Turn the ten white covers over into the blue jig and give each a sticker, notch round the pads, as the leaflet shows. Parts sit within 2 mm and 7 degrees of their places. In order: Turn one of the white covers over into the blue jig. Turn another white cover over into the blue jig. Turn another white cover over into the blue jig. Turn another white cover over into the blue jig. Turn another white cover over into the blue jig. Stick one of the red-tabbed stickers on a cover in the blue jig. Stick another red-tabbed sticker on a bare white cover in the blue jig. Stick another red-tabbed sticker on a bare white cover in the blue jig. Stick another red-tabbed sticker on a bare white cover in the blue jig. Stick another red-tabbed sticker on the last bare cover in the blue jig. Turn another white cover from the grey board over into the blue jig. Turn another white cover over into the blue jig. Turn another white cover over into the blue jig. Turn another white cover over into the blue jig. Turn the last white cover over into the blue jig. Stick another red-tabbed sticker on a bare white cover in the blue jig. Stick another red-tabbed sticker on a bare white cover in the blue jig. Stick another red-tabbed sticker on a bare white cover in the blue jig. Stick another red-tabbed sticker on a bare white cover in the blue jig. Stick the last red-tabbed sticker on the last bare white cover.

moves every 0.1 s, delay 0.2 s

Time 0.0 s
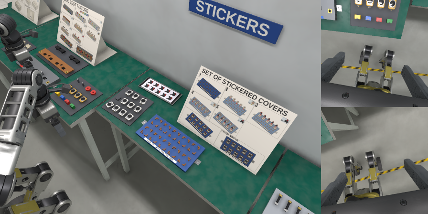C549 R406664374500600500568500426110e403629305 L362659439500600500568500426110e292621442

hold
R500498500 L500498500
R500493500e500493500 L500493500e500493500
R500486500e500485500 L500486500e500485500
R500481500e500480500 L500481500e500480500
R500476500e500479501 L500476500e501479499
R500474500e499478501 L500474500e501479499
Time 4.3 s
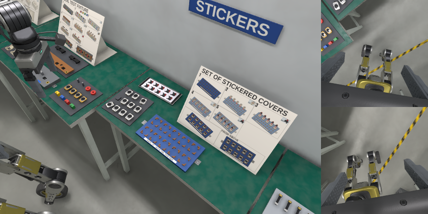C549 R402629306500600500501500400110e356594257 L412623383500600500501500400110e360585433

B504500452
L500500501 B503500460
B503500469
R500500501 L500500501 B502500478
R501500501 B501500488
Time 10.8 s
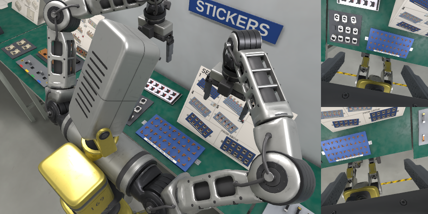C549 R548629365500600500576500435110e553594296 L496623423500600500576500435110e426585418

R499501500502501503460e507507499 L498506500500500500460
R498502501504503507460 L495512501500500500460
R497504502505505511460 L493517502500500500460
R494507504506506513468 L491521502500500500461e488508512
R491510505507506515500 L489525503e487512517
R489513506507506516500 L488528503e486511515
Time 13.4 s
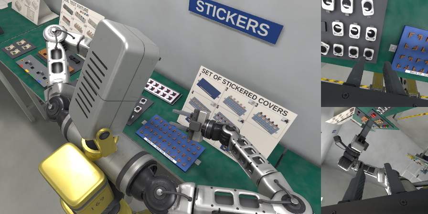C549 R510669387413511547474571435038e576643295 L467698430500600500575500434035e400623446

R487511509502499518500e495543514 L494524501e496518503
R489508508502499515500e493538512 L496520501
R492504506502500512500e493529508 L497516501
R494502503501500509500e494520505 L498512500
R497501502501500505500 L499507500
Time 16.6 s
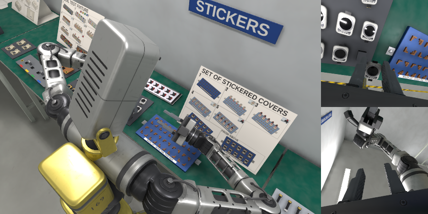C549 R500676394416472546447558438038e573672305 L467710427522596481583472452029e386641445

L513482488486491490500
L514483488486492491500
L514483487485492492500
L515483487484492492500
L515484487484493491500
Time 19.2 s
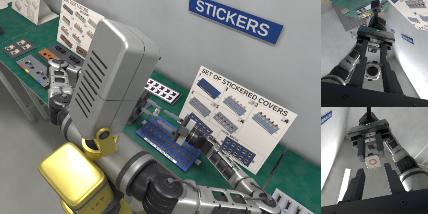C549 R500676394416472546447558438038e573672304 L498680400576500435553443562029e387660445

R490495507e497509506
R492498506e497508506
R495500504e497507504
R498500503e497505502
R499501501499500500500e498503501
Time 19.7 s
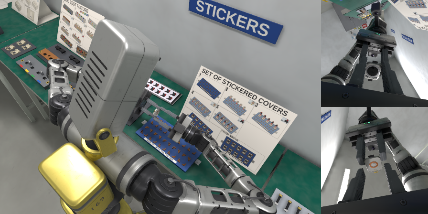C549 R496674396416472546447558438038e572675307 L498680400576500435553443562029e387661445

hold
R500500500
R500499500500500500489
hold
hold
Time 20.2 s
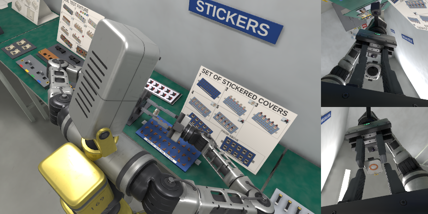C549 R496674397416472546447557438038e571677307 L498680400576500435553443562029e387660445

hold
L500501500500500500507
hold
hold
hold
R501501500 L499500500
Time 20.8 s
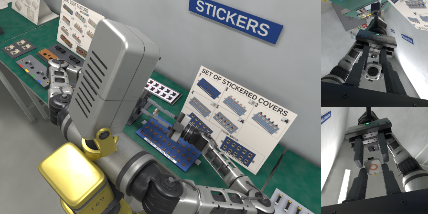C549 R496674397416472546447557438029e571676307 L498680400576500435553443562036e387661445

R505501496500500498500e501498494 L494500504502500501500
R510501492499500494500e503493487 L490500509505500502500
R512501491498499489500e506484487 L489501511509500503500
R512503492497499486500e508475490 L490503512513501505500
R513506493496498483500 L490505513516501506500
R515508493496498482500 L490506515517502507500
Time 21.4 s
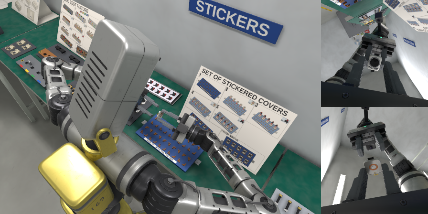C549 R500675394413483546454562436029e573673303 L494680403576509435556438556036e383657443

R515509493496497482500 L490508516518502507500
R516510494496496481500 L490509517518503507500
R517511494496496481500 L490509518517504507500
R517512494495496482500 L490510519517504507500
R517514494495495482500 L490512518517504507500
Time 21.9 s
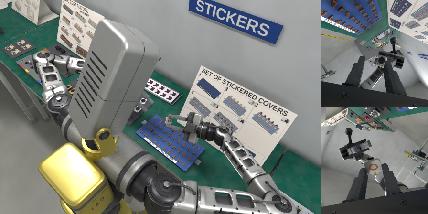C549 R508680390411518542481568430029e576658299 L488684412570540440566432531036e379649442

R517514494495494482500 L490512518516505508500e503491501
R517515494495494483500 L491512519516506508500e505490503
R518515495495493483500 L491513519516506508500
R517515495495493483500 L491514518516506508500
R516516495495493483500 L491514518516507508500
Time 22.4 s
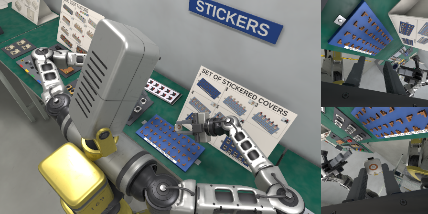C549 R518688387419550529511563423029e577648301 L483691423557566451577436503036e380645442

R516517495494492483500e500486514 L491514518515507509500
R517517495494491484500e499485517 L491515518515507509500
R516518495494491484500 L492516517515508510500
R514519496493491484500 L492516516514508510500
R514519496492491485500 L493516515514508510500
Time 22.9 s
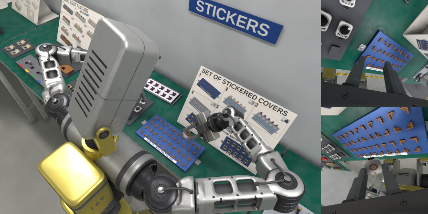C549 R527697384436576511541546421029e577641308 L477699433538586467585453476036e384642444

R513519496492490485500 L493517514513508510500
R512520497492490486500 L494517513513509511500
R510521498492490486500 L495518512512509511500e522492506
R508520498492491487500e493495527 L496518509511508511500e522493506
R506517498493492489500e492495526 L497515506510507510500
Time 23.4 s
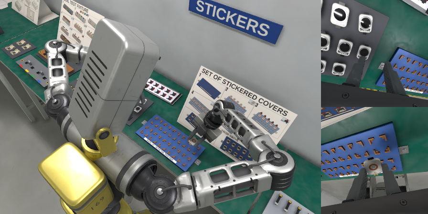C549 R535708382459591489564520426029e575637320 L474708441516598486586480453036e393640448

R504514499494493492500 L498513503507506507500
R502512499495495494500 L499510502505504505500
L500505501503502503500
R500501500500499499500
R500500500 L500500499
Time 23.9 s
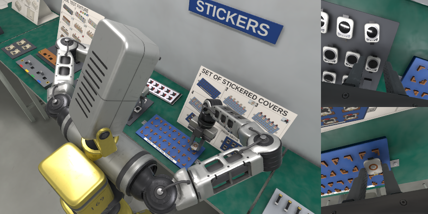C549 R537716382477594474575500434029e571636332 L473715443501600500581499442036e403638450

hold
R499501500 L500501500
R498506500 L500506500
R497512500499500500500 L500511499
R498511500 L500512499
R499507500 L500510500
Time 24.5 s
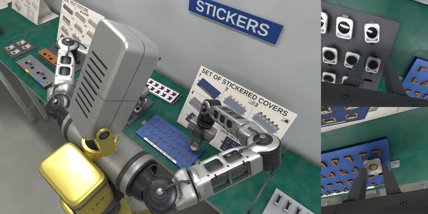C549 R537717381478594474576500435029e571637333 L473717443500600500581500442036e404639451

R500504500 L500507500
R500503500 L500505500
R500502500
hold
R500500500500500500507 L500500500500501500491
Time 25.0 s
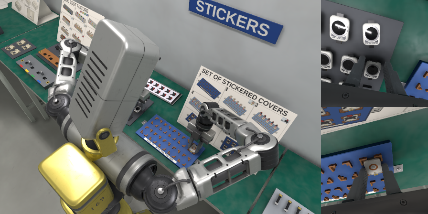C549 R536721382478594474576500434029e571639334 L473721443500600500581500442036e406641451

hold
hold
hold
R500499500 L500499500500499500500
R500493500502501501500 L500493500498498498500
R500486500503503504500 L501487499496497496500
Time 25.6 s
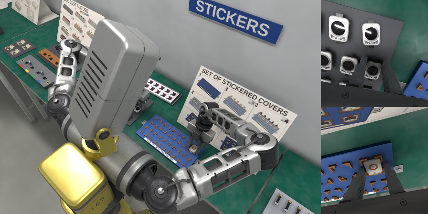C549 R536721382478594474576500435036e571639335 L473722443500600500581500441029e406641451

R498483501505506507500 L502483497494495493500
R496483501508508510503 L503482494492493491500
R493483501509509512500 L504482491489492490500
R491482502508510514500 L506481488488491489500
R490481503508510515500 L507481487487491489500
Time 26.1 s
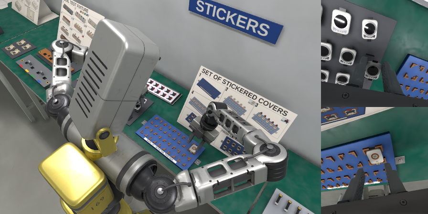C549 R535713382464592486568515428039e574638326 L474714441512599490585484450029e398640450

R489481503508510515500e504503476 L508482485487492490500e483501494
R487481503507509515500e503504479 L509482484487492490500e485500494
R487480503507509515500 L509482483486492490500
R486481504507509516500 L509483482485492490500
R486481504506509516500 L510483481485492491500
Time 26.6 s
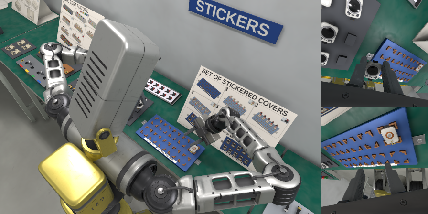C549 R529703383439579508545542422039e576641312 L478703433535589470586457472029e388642446

R485482504506508516500 L510483481485493492500
R485482504506508517500 L510484481485494491500
R485482504505507517500 L510485481485494491500
R485482505505506517500 L511484481484494492500
R484483505505506518500 L511485480483494493500
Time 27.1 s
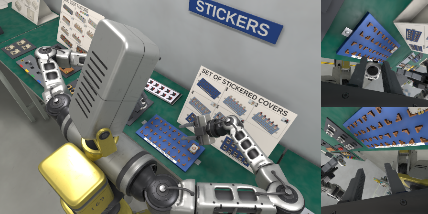C549 R520692386421555527516561422039e577647302 L483694423554570454579438499029e383645444

R484483505505506518500 L511486481483494493500
R485484505504506518500e499511494 L511486481484495492500
R484485505504505518500 L511487481484496492500
R485486506504504518500 L511488482483497493500
R485487506505503518500 L510489482482497493500e505508502
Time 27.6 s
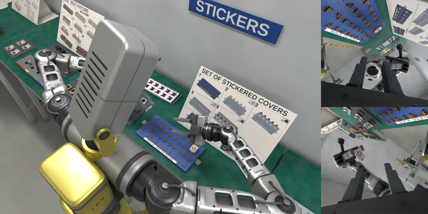C549 R512683388411523540485568428039e576654298 L490686412568545442568432527029e381648443

R485488506505503519500 L510490483482497493500
R486489506504503519500 L509491485483498493500
R488492506503502517500 L509493487484499494500
R490495506503501515500 L508495490486499495500
R492497505503501512500 L505497493489499496500
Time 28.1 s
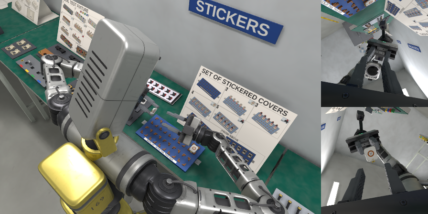C549 R504676392412489546458563435039e574666299 L495680403575515436557437552029e384654444

R494498504502501509500 L503499496492500497500
R497499502501500505500 L502500498495500498500
hold
hold
hold
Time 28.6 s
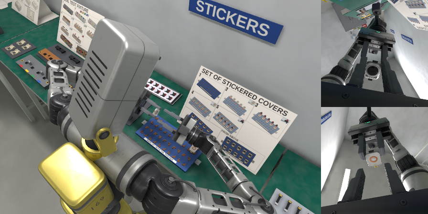C549 R500675394416472546447557437039e571676302 L498679400576500435553443563029e386661444

R494500504e497509503
R489498507e494514507
R489498507
R492499506
R495501505
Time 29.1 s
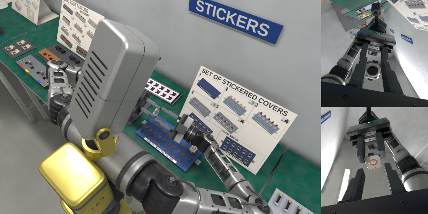C549 R497674396416472546447557437039e570679304 L498679400576500435553443563029e386661444

R497501503
hold
hold
R500499500500500500488
hold
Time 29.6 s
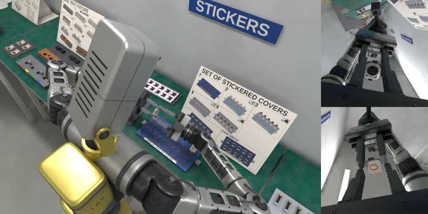C549 R495674398416472546447557437039e569680306 L498679400576500435553443563029e386661444

hold
hold
L500500500500500500507
hold
R501500499 L499500500501500500500
R505501496500500498500 L494500504502500501500
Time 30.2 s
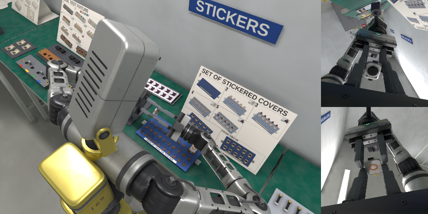C549 R495674398416472546447557437029e569680306 L498679400576500435553443563036e386661444

R509501493499500495500 L490500509504500502500
R511502492498499490500 L489501512508501504500
R510504493497499485500 L491503513512501506500
R511506495496498482500 L492505516514501507500
R512508496496498482500 L492507519515501508500
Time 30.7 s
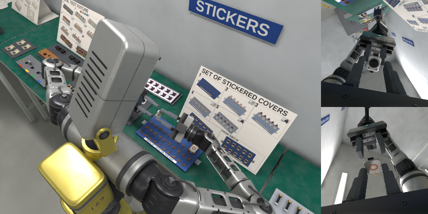C549 R499675395413480546452560436029e572675303 L494679403576507435555441558036e383658443

R512510497496497482500 L492509522516502508500
R512511496496496481500 L492510523516502508500
R513512497496496481500 L492510524516502509500
R512513498496496482500 L492511525516503509500e503489503
R512514498495495482500 L493512526515504509500e506490504
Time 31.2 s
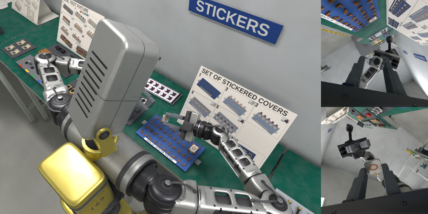C549 R505679393410514542478568430029e576661301 L489684414571536439566435538036e380651442

R512514498495494482500 L493513526515504509500e507493503
R512515499495494482500 L493514526515504509500e508494504
R512516499495494483500 L493514526515504509500e509493504
R512516499495493483500 L494514526515504509500
R512517499495492483500 L494515526514505510500
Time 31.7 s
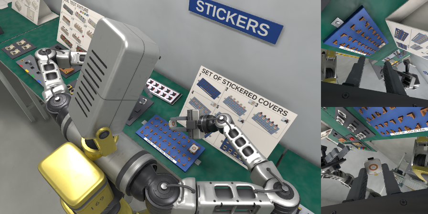C549 R512687392418548531508564424029e577650306 L485690428558564450579440515036e383646444

R511517499494492484500 L494516525514505510500
R511518499494492484500 L494517525514505510500
R511519500494491484500 L494516524514506511500
R510519500493491484500 L495516524514506511500
R510519500493491485500e493486526 L496517523513506511500
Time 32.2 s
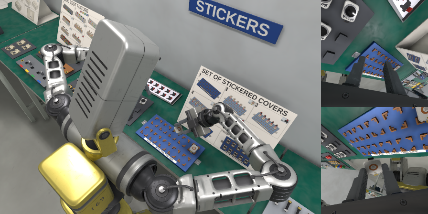C549 R519697391434574513538549421029e576643316 L482699443540585466589455492036e389643447

R509520500493490485500e491489529 L496518521512506511500
R508521500492490485500e490495530 L496519518512507511500
R507521500491490486500e489496529 L496519516512507511500
R505520500492491488500e488497528 L497518513511506510500
R504518500493492489500 L498516508510505509500
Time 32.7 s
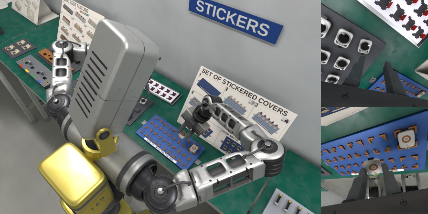C549 R524708391457590491563523426029e572638331 L479709455518597484594478472036e400641450

R502515500494493491500 L499513505508504508500
R501511500496495494500 L500510502505503506500
R500506500498498497500 L500505501
L500501500
hold
